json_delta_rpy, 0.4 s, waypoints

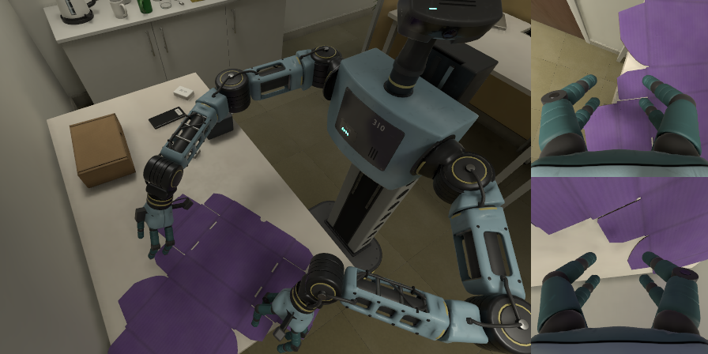R 700 -102 883, 43 18 -88, -9 98 16, 59, tips 19 -38 131, 19 38 131, -19 38 131, -19 -38 131. L 541 239 882, 47 0 -88, 30 -94 16, 59, tips 19 38 131, 19 -38 131, -19 -38 131, -19 38 131. Base. Camera 635 316 1618, -34 -49 -80, -85 53 3

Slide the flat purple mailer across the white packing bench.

{"right": {"position": {"x": -0.6, "y": -1.1, "z": -21.2}, "grip": 0.54, "thumb": {"thumb_x": 0.0, "thumb_y": 0.3, "thumb_z": 0.4}, "index": {"index_x": 0.0, "index_y": 0.4, "index_z": 0.0}, "middle": {"middle_x": 0.0, "middle_y": 0.4, "middle_z": 0.0}, "ring": {"ring_x": 0.0, "ring_y": -0.4, "ring_z": 0.0}}, "left": {"position": {"x": -0.6, "y": -1.0, "z": -24.2}, "rotation": {"roll": -0.5, "pitch": 0.3, "yaw": -0.1}, "thumb": {"thumb_x": 0.0, "thumb_y": -0.1, "thumb_z": 0.3}, "index": {"index_x": 0.0, "index_y": -0.4, "index_z": 0.0}, "middle": {"middle_x": 0.0, "middle_y": -0.4, "middle_z": 0.0}, "ring": {"ring_x": 0.0, "ring_y": 0.1, "ring_z": 0.2}}}
